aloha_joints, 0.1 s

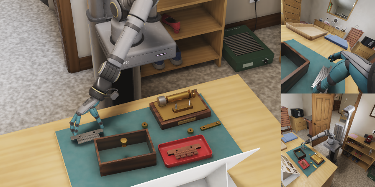R joints -13 49 -48 102 3 7 81, 515 -294 69, 38 -5 -92, 0 -100 6, 81, tips 13 -10 103, 20 89 104, 6 90 105. Torso joints 556. Base. Camera 1693 -472 1221, -73 23 -65, 33 94 -3
[-0.223, 0.861, -0.838, 1.789, 0.058, 0.128, 1.415, 1.00, 0.013, -0.010, 0.103, 0.020, 0.089, 0.104, 0.006, 0.090, 0.105, 0.556, 0.000, 0.000, 0.000]

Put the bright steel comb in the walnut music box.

[-0.200, 0.914, -0.814, 1.785, 0.077, 0.083, 1.427, 1.00, 0.012, -0.011, 0.103, 0.020, 0.089, 0.105, 0.006, 0.090, 0.105, 0.556, 0.000, 0.000, 0.000]
